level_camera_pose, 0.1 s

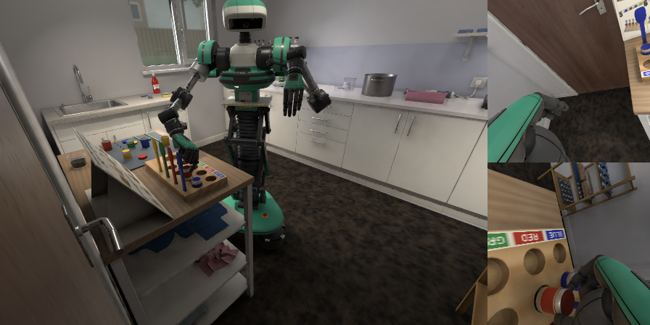R -242 417 767, -20 90 -39, 95 8 -29, 20, tips 15 22 124, 15 69 125, 7 45 63, -10 43 56, -22 42 51. L 171 220 879, 0 100 0, 23 0 97, 96, tips 15 12 123, 21 -106 124, 4 -106 125, -13 -107 122, -28 -104 102. Base. Camera 1347, -1 46 89, 100 3 0
R439604442480590461595508471020t500500500i500500500m500500500r500500500l500500500 L543555470500600500523500597096t500500500i500500500m500500500r500500500l500500500 B500500500

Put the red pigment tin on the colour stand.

R440606442481590461595508471005t500521494i503480494m500500501r499501500
